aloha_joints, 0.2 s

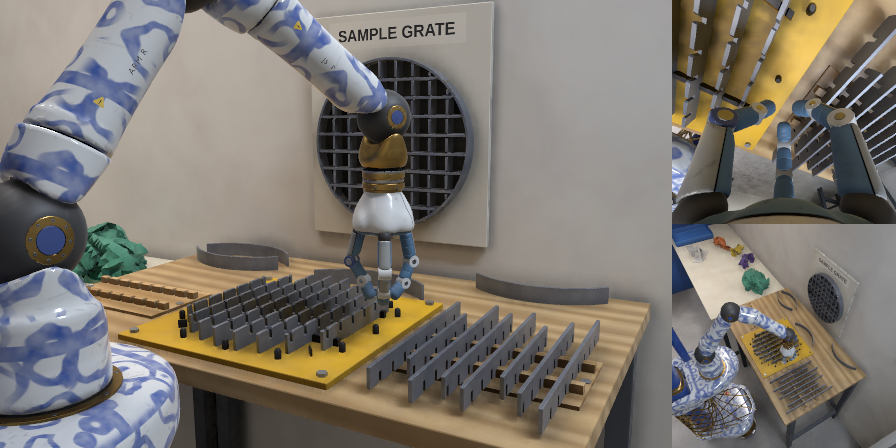R joints 11 29 -15 101 10 52 58, 488 -179 82, 0 1 -100, 2 -100 -1, 23, tips 0 -20 147, 17 10 146, -17 10 146. Torso joints 518. Base. Camera -335 -613 354, 84 52 -18, 53 -85 -2
[0.197, 0.502, -0.264, 1.760, 0.175, 0.905, 1.015, 0.16, 0.000, -0.020, 0.147, 0.017, 0.010, 0.146, -0.017, 0.010, 0.146, 0.518, 0.000, 0.000, 0.000]

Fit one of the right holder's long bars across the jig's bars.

[0.310, 0.563, -0.257, 1.676, 0.172, 0.930, 0.930, 0.16, 0.000, -0.020, 0.147, 0.017, 0.010, 0.146, -0.016, 0.010, 0.146, 0.518, 0.000, 0.000, -0.001]
